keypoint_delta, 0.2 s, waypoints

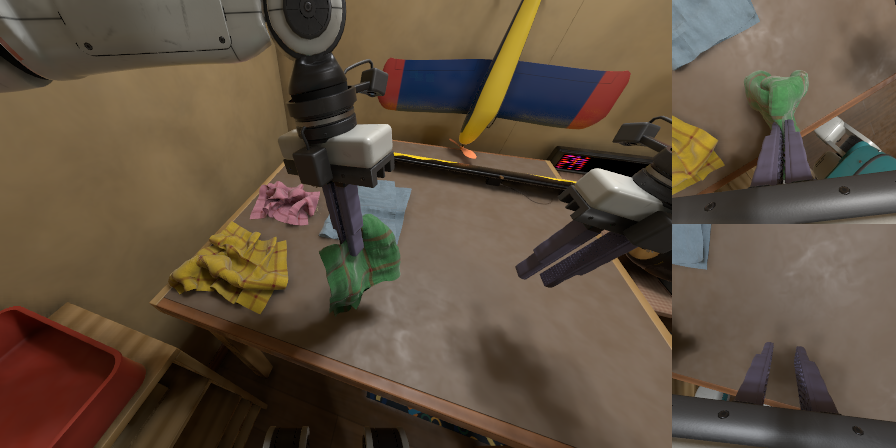R 323 309 197, -17 99 4, 95 17 -27, 29. L 24 260 217, 20 97 -14, 77 -24 -58, 4. Base. Head 0 45. Camera 1230, 0 71 71, 100 0 0

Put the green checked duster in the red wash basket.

R500500500500501500500500500 L451490507502499498494500503 B500500500 E501500
